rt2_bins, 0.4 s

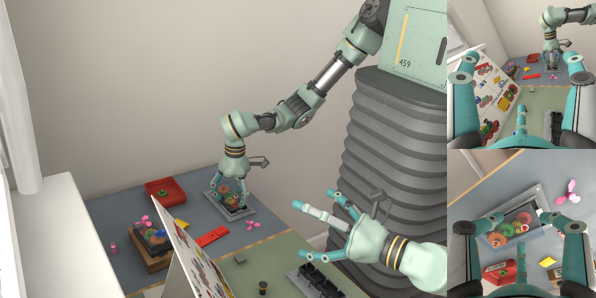R 489 -218 44, 0 0 -100, 78 63 0, 70, tips 0 -43 146, 36 21 146, -38 22 147. L 482 156 232, 44 -90 -7, -87 -44 23, 142, tips 0 82 147, 71 -41 147, -71 -41 147. Base. Camera 895 666 723, -34 -81 -47, -92 38 1

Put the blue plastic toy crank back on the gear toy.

0 126 87 146 129 128 126 119 128 127 128 129 128 128 128 128 128 128 128 128 128 128 128 0 128 128 128 128 128 128 128 128 128 128 128 128
